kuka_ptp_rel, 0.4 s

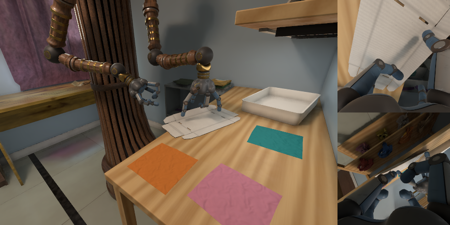R joints -25 -41 -3 123 -5 -32 5, 397 -72 879, 69 32 -64, 58 27 77, 15, tips 0 0 179, 34 0 132, 0 35 132, -34 0 132. L joints -50 18 40 84 -12 -98 65, 621 50 845, 0 0 -100, -57 -82 0, 191, tips 0 107 179, -20 0 140, 0 -104 179, -136 0 164. Torso joints 545. Base. Camera 1010 -642 1178, -62 68 -40, 75 66 -4

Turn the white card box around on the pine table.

R: GRIP(14.9)
L: PTP_REL {A1 -0.41, A2 -1.25, A3 -0.58, A4 1.49, A5 0.85, A6 -0.70, A7 -2.39}
L: GRIP(144.7)
L: SET_thumb({thumb_x 0.0, thumb_y -25.1, thumb_z 0.3})
L: SET_index({index_x 62.2, index_y 0.0, index_z 26.7})
L: SET_middle({middle_x 0.0, middle_y 17.3, middle_z 0.5})
L: SET_ring({ring_x 27.1, ring_y 0.0, ring_z 5.1})
